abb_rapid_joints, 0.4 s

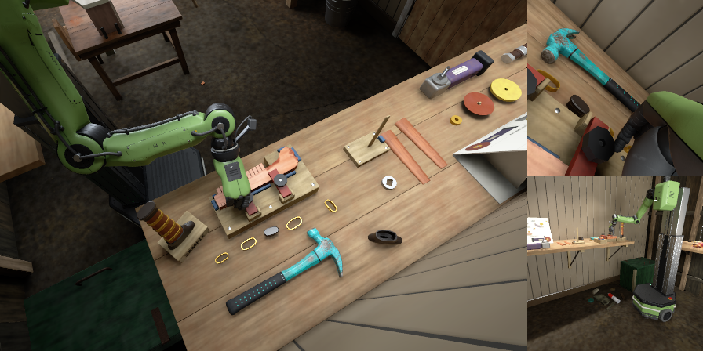R joints 4 38 94 -100 74, 395 -494 918, -19 -3 -98, 15 -99 0, 26, tips 15 19 124, 15 75 125, 7 44 74, -10 40 66. Torso joints 825. Base. Camera 400 -778 1623, 10 42 -90, 97 -25 -1
MoveAbsJ [3.7,38.3,93.6,-99.8,74.3], vmax, fine, tool0;
g_MoveTo 25.7;
Set_thumb [15.2,18.6,124.2];
Set_index [15.2,74.9,125.0];
Set_middle [6.6,43.7,74.1];
Set_ring [-9.9,40.1,65.9];
Set_torso [825.3];
Set_base [0.0,0.0,0.0];

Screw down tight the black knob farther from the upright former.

MoveAbsJ [8.4,38.6,86.3,-96.1,71.5], vmax, fine, tool0;
g_MoveTo 15.6;
Set_thumb [15.4,17.9,124.6];
Set_index [15.2,75.5,125.0];
Set_middle [6.6,43.8,73.6];
Set_ring [-9.9,40.1,66.0];
Set_base [0.1,0.0,0.0];
